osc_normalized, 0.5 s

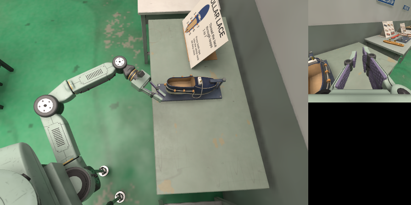R 716 122 258, 31 -94 -18, -95 -31 1, 16. Base. Camera 502 -127 1024, 21 29 -93, 82 -58 0

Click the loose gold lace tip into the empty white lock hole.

[0.000, 0.000, 0.000, 0.000, 0.000, 0.000, 0.72, 0.160, 0.557, -0.153]
